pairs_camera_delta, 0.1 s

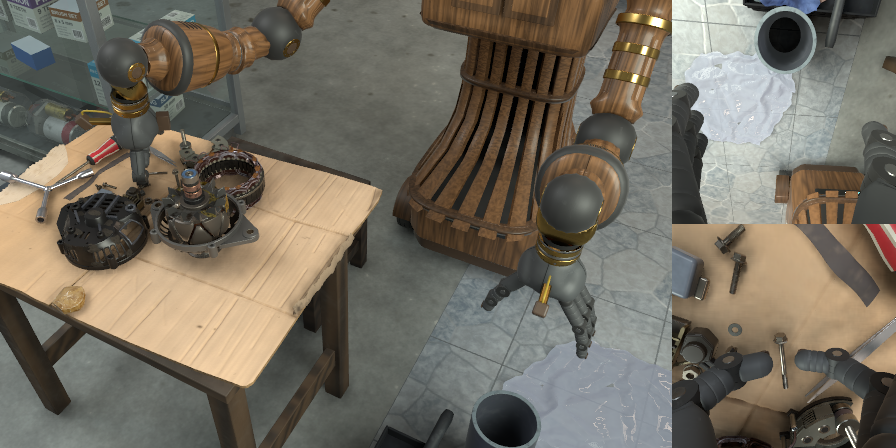R -347 -95 1194, -6 67 74, -13 -74 66, 16, tips 0 -18 129, 23 102 130, 0 16 131, -23 102 129. L 304 145 993, 2 73 68, -88 -31 37, 126, tips 0 76 145, 23 -74 147, 0 -74 147, -23 -74 147. Camera 1242, -2 -73 -68

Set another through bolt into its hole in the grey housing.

R: position x=-3 y=+0 z=-1 rotation rx=+0.0 ry=-0.1 rz=+0.1 grip=+1 thumb thumb_x=+0 thumb_y=+1 thumb_z=+0 index index_x=+0 index_y=+0 index_z=+0 middle middle_x=+0 middle_y=+1 middle_z=+0 ring ring_x=+0 ring_y=+0 ring_z=+0
